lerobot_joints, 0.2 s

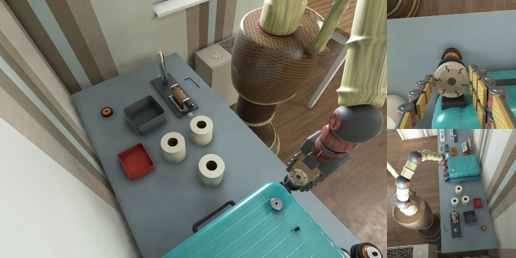R joints -67 33 25 79 0 43 55, 279 599 205, 0 -1 -100, -22 98 -1, 53. Torso joints 321. Base. Camera 652 736 828, -17 -54 -83, -95 32 -2
{"j1.pos": -67.5, "j2.pos": 32.7, "j3.pos": 25.3, "j4.pos": 79.4, "j5.pos": 0.0, "j6.pos": 42.6, "j7.pos": 54.7, "grip.pos": 40, "t1.pos": 320.7, "forward.pos": 0.0, "left.pos": 0.0, "turn_left.pos": 0.0}

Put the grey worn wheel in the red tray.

{"j1.pos": -67.3, "j2.pos": 31.4, "j3.pos": 24.9, "j4.pos": 79.8, "j5.pos": 0.1, "j6.pos": 43.8, "j7.pos": 54.4, "grip.pos": 32, "t1.pos": 320.8, "forward.pos": 0.1, "left.pos": -0.1, "turn_left.pos": 0.0}
